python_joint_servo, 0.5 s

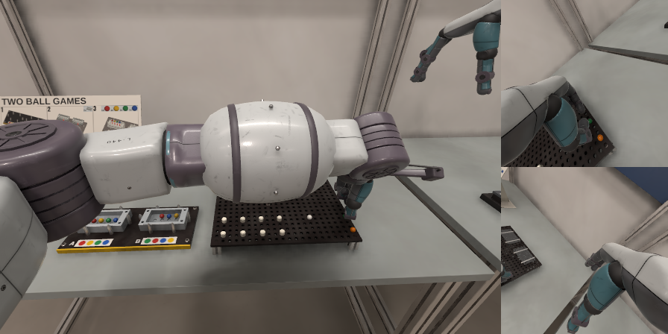R joints 54 89 19 94 89 -90 4, 602 -677 1138, 0 0 -100, 100 0 0, 119, tips 21 -14 152, 30 130 154, 6 130 155. L joints 128 -9 -91 96 55 -77 75, 572 -421 865, 1 -1 -100, -82 57 -1, 4, tips 24 -40 134, 27 -76 136, 8 -54 93. Torso joints 273. Base. Head -23 31. Camera 262 -36 1245, 79 -34 -52, -39 -92 0
right.servo_j([0.948, 1.557, 0.328, 1.642, 1.554, -1.566, 0.065])
right.gripper.move(0.119)
right.move_thumb(0.021, -0.014, 0.152)
right.move_index(0.030, 0.130, 0.154)
right.move_middle(0.006, 0.130, 0.155)
left.servo_j([2.235, -0.157, -1.582, 1.678, 0.962, -1.348, 1.311])
left.gripper.move(0.004)
left.move_thumb(0.024, -0.040, 0.134)
left.move_index(0.027, -0.076, 0.136)
left.move_middle(0.008, -0.054, 0.093)
torso.move(0.273)
base.move(0.000, 0.000, 0.000)
head.move(-0.405, 0.543)

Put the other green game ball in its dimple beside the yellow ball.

left.servo_j([2.214, -0.159, -1.595, 1.676, 0.939, -1.334, 1.317])
left.move_thumb(0.024, -0.041, 0.134)
left.move_index(0.026, -0.076, 0.135)
